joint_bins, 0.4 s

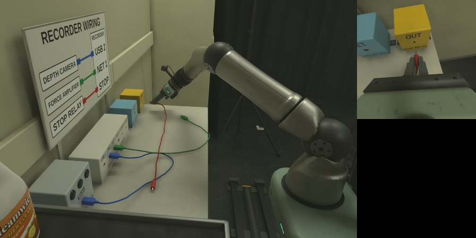R joints 32 61 -41 69 94 58 -99, 595 -534 52, 73 -7 -68, -9 -100 0, 11. Torso joints 436. Base. Camera 367 643 537, 9 -90 -44, -99 -10 2

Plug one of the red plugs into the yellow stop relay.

133 134 128 113 118 140 130 0 128 128 128 128
